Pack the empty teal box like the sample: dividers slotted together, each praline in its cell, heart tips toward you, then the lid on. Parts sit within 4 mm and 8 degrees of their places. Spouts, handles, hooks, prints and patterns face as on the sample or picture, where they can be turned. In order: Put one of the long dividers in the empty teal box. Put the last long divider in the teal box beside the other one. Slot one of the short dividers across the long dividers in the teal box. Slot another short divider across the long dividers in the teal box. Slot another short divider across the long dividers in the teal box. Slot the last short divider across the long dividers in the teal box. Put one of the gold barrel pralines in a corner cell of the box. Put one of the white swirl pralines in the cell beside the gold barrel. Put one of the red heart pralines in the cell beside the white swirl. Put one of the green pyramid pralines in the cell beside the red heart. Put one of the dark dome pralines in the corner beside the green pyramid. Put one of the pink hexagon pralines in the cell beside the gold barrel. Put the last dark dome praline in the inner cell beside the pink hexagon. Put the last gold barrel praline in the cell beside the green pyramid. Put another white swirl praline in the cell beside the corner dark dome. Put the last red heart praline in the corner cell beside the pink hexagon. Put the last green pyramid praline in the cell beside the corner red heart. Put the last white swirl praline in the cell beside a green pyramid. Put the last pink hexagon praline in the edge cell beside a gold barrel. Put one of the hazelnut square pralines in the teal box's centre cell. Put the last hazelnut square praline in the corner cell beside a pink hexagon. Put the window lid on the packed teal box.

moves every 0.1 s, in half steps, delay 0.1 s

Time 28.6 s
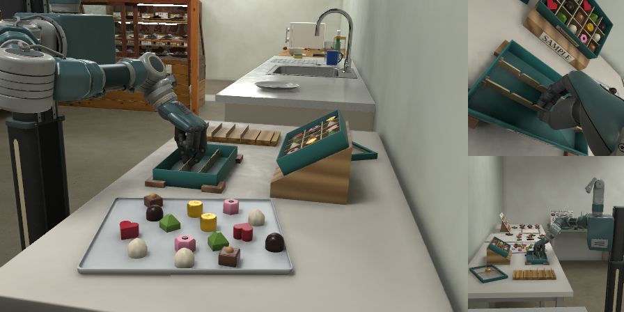C517 R475583513498600496596500472002t514537625i524553626m506555626r490541562l479539557e411530450

R499494503t500497500i500503500m500503500
R499484503t501492500i500510500m500508500r500500502l500500501
R499472506t501494500l500500502
R507460522r500500502
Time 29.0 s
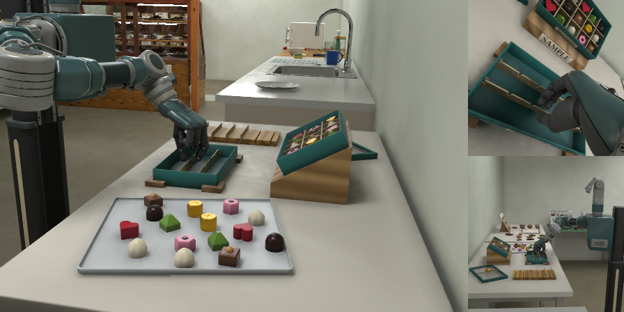C517 R475581513498600496596500472014t515531625i524560625m506561626r490541563l478539557e411529450

R517456544500498500500r500500502
R531462570502498499500l501500501
R539472589502498499500r500499501
R542480599502496499500
